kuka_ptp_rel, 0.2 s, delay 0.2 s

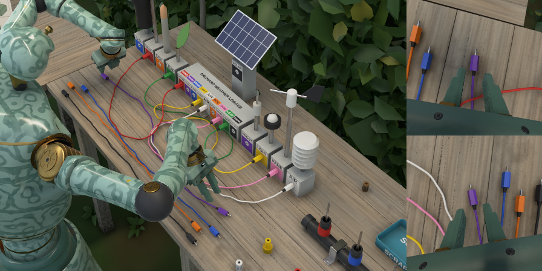R joints 140 72 -132 125 -147 114 -95, 449 -430 910, 15 -45 -88, -95 -32 0, 27. L joints 124 38 -116 110 -131 121 -64, 492 268 908, 0 47 -89, 100 0 0, 27. Torso joints 219. Base. Camera -197 -1362 2279, 39 59 -71, 81 -58 -3

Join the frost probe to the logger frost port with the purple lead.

R: PTP_REL {A1 -3.44, A2 0.50, A3 0.36, A4 -1.90, A5 -0.86, A6 -3.21, A7 0.92}
L: PTP_REL {A1 -2.16, A2 1.13, A3 -0.58, A4 -0.38, A5 -1.01, A6 -1.64, A7 1.78}
